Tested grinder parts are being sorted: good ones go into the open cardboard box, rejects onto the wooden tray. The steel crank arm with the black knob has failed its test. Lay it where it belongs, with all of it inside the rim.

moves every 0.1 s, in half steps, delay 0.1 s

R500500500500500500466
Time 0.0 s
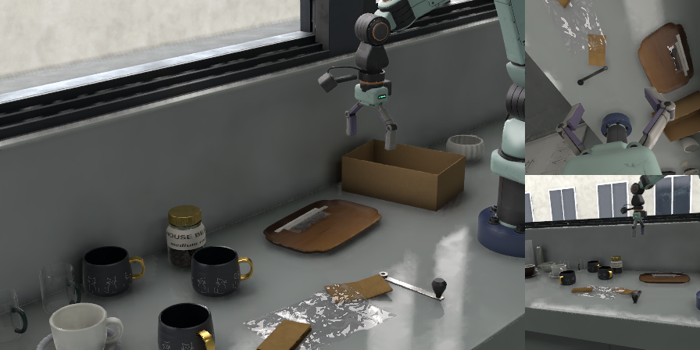C520 R545618606500600500444500583092e603542628

R504504497
R508510493
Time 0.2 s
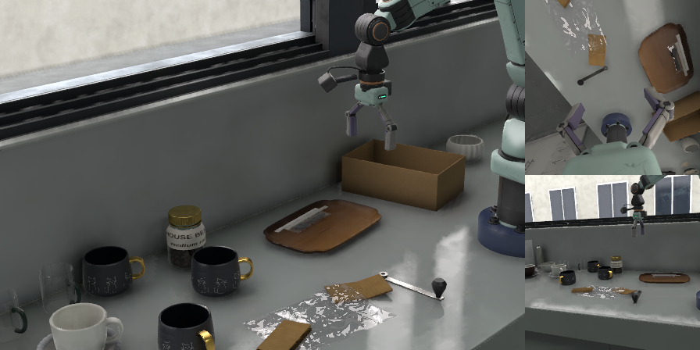C520 R545618606500600500444500583086e603542628

R519524483
R529538472
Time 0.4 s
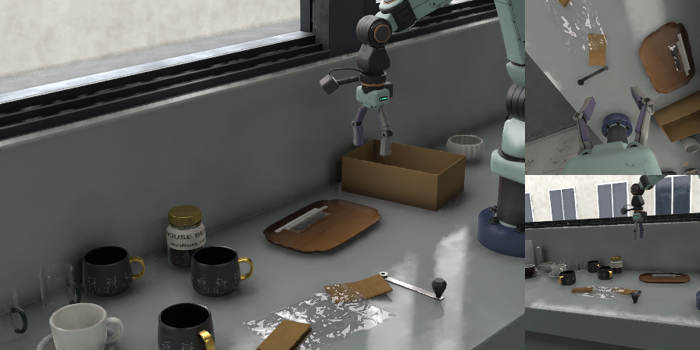C520 R546620606500600500445500583058e604542628

R543554460
R554566452
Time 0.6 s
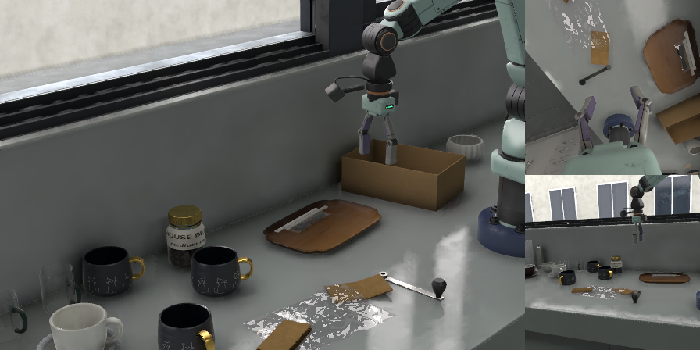C520 R549625602500600500444500583058e604542627

R561576447
R562580445
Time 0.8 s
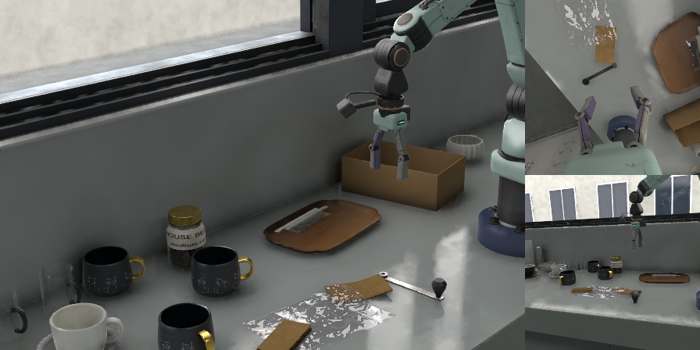C520 R553630598500600500444500583058e604543626

R560584444
R559586446
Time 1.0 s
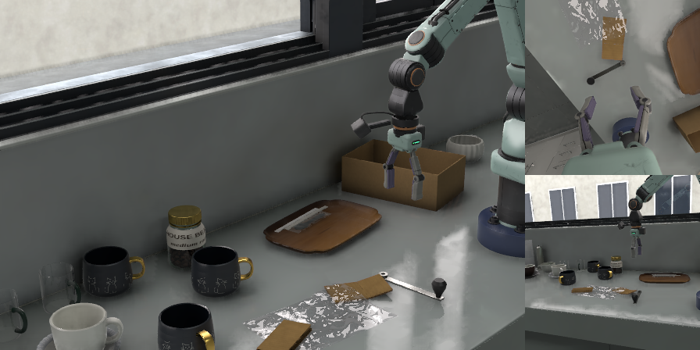C520 R559637593500600500444500583058e603543623

R556590451
R552592455
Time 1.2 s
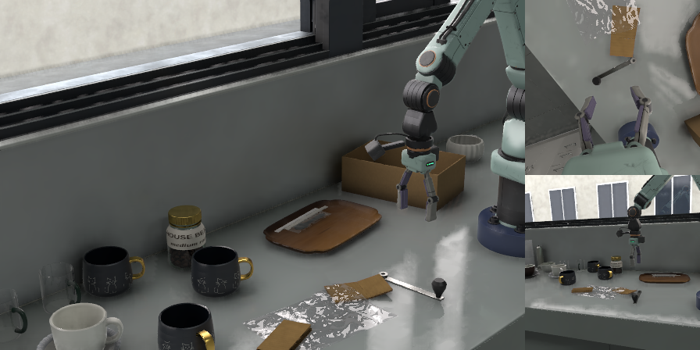C520 R566647587500600500444500583058e600546617

R541590463
R529584472
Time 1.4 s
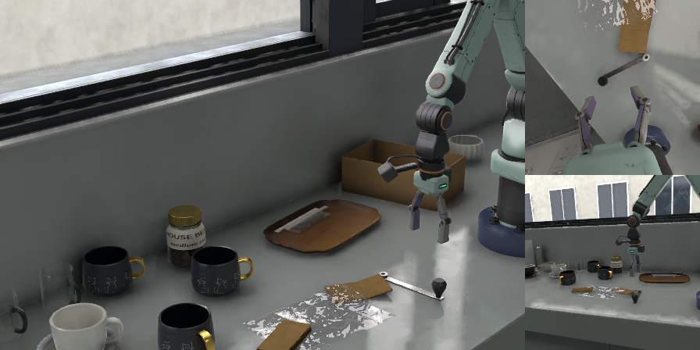C520 R569654584500600500444500583058e598548614

R519566483
R509546491
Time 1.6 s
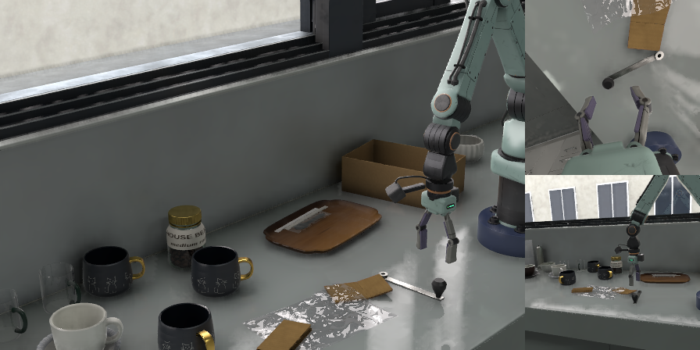C520 R571661582500600500444500583058e595552609

R504526497
hold
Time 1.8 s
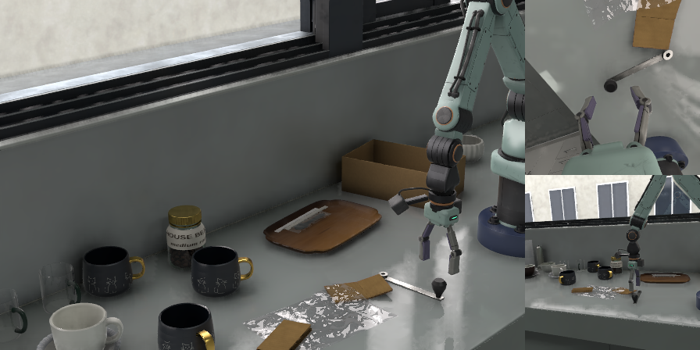C520 R572666581500600500444500583058e592555605

hold
hold
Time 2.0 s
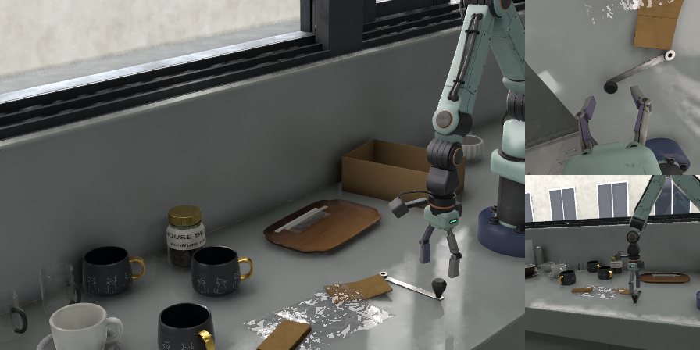C520 R572666581500600500444500583058e592556605

R500510500
R501522498
R502540496
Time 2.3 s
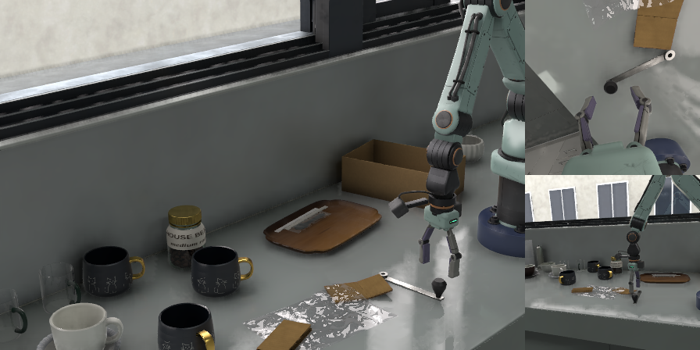C520 R572666581500600500444500583058e592556605

R500548496
R501544498
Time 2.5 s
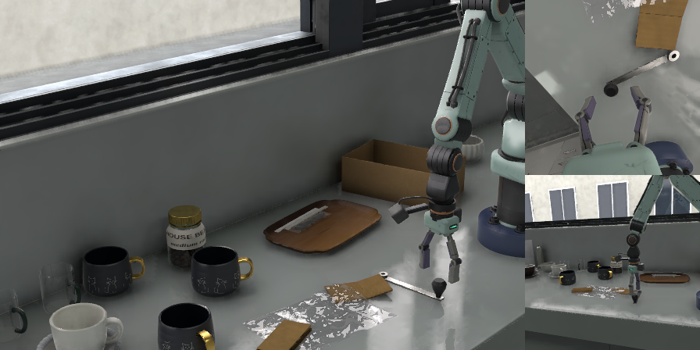C520 R572670581500600500444500583058e590558603

R501532498
hold
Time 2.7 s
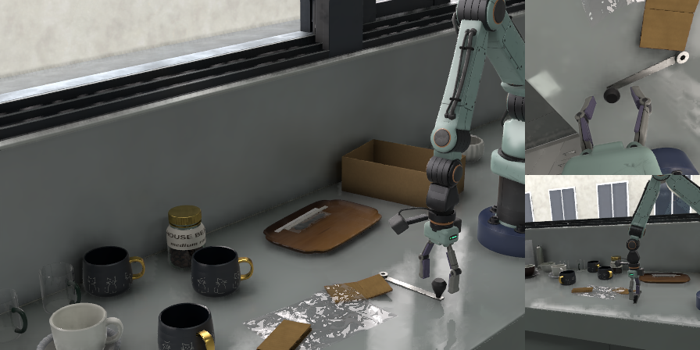C520 R572674580500600500444500583058e588561601

R500508500
R500502500
